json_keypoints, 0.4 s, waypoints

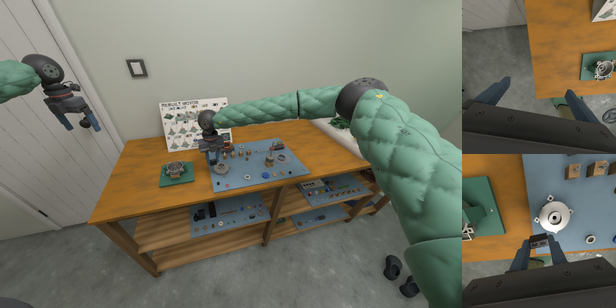R 709 142 960, -6 -3 -100, 44 -90 0, 35. L 657 652 1148, 0 0 -100, 0 -100 0, 110. Camera 149 13 1460, 78 6 -63, 7 -100 0
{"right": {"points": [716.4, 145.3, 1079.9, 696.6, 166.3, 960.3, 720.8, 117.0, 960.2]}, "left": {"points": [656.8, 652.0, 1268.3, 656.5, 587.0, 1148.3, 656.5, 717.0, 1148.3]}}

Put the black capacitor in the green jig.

{"right": {"points": [674.7, 305.5, 1092.4, 652.1, 322.9, 973.6, 667.7, 278.8, 973.4]}, "left": {"points": [656.4, 652.8, 1268.1, 656.3, 587.6, 1148.2, 656.2, 717.6, 1148.0]}}
